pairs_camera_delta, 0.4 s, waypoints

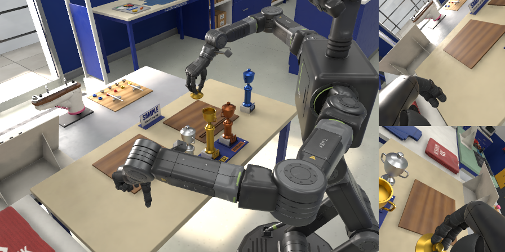R 32 -153 1358, 0 84 54, -82 31 -48, 7, tips 15 35 125, 24 57 126, 6 57 124, -10 43 56, -22 42 51. L -131 180 854, 6 82 57, 58 44 -69, 65, tips 15 -7 124, 24 -87 126, 6 -87 125, -10 -40 66, -21 -39 60. Base. Camera 926, -6 -82 -58

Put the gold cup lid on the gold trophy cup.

R: position x=+33 y=+29 z=-104 rotation rx=-0.2 ry=+0.1 rz=-0.2 grip=-7 thumb thumb_x=+2 thumb_y=+11 thumb_z=-3 index index_x=-2 index_y=-8 index_z=-3 middle middle_x=+1 middle_y=-3 middle_z=-1 ring ring_x=-1 ring_y=-1 ring_z=+0 little little_x=+1 little_y=-1 little_z=+1 | L: position x=+0 y=+0 z=+0 grip=+1 thumb thumb_x=+0 thumb_y=+0 thumb_z=+0 index index_x=+0 index_y=-1 index_z=+0 middle middle_x=+0 middle_y=+0 middle_z=+0 ring ring_x=+0 ring_y=+0 ring_z=-1 little little_x=+1 little_y=+0 little_z=-1 | base forward=+0 left=+0 turn_left=+0.0
